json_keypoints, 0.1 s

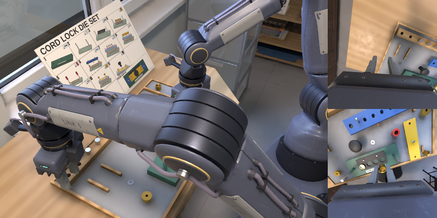R 393 -50 126, 0 -1 -100, -26 -96 1, 21. L 530 293 161, 0 0 -100, 24 -97 0, 32. Base. Camera 147 561 740, 35 -65 -67, -88 -47 0
{"right": {"points": [392.5, -49.3, 246.0, 397.9, -30.5, 125.9, 387.1, -69.9, 126.2]}, "left": {"points": [529.9, 293.3, 280.8, 535.9, 268.3, 160.7, 523.4, 318.6, 160.8]}, "base": [0.0, 0.0, 0.000]}

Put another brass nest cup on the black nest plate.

{"right": {"points": [392.8, -48.9, 212.9, 395.4, -39.3, 92.9, 390.1, -59.0, 92.9]}, "left": {"points": [530.1, 292.8, 280.8, 536.0, 267.9, 160.7, 523.5, 318.2, 160.8]}, "base": [0.1, 0.2, 0.001]}
